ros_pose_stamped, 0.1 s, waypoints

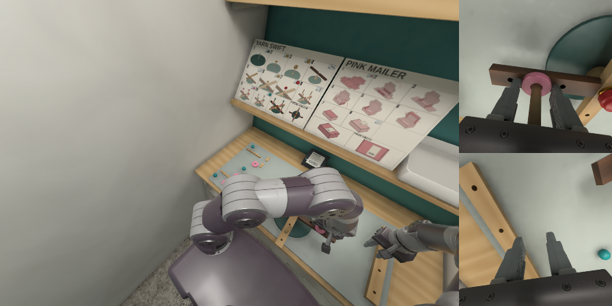R 483 -280 100, 0 0 -100, 21 98 0, 34. L 427 -98 92, 30 0 -95, -2 100 0, 46. Base. Camera -1 53 813, 47 46 -75, 70 -72 0
right_pose: {position: {x: 0.4826, y: -0.2797, z: 0.0998}, orientation: {x: 0.105, y: 0.995, z: 0.001, w: 0.001}}
right_gripper: {position: 0.0344}
left_pose: {position: {x: 0.4268, y: -0.0978, z: 0.0917}, orientation: {x: -0.010, y: 0.988, z: 0.001, w: 0.152}}
left_gripper: {position: 0.0465}
base: {forward: 0.0000, left: 0.0000, turn_left: 0.000}

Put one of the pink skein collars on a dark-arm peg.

right_pose: {position: {x: 0.4827, y: -0.2794, z: 0.0998}, orientation: {x: 0.105, y: 0.995, z: 0.001, w: 0.001}}
left_pose: {position: {x: 0.4273, y: -0.0977, z: 0.0927}, orientation: {x: -0.007, y: 0.988, z: 0.000, w: 0.151}}
left_gripper: {position: 0.0627}
base: {forward: -0.0001, left: -0.0001, turn_left: 0.000}
